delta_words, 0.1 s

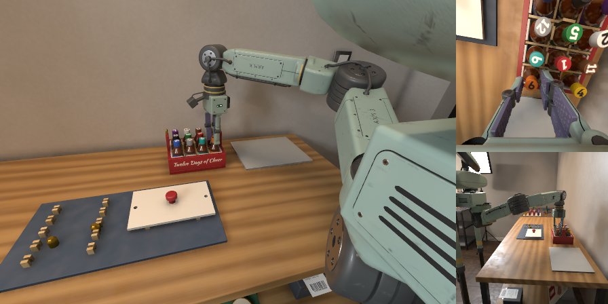R -36 308 639, 0 100 0, -42 0 91, 30. Base. Camera 418, 2 50 87, 100 -3 0

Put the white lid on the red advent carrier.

R up 8 B500500500
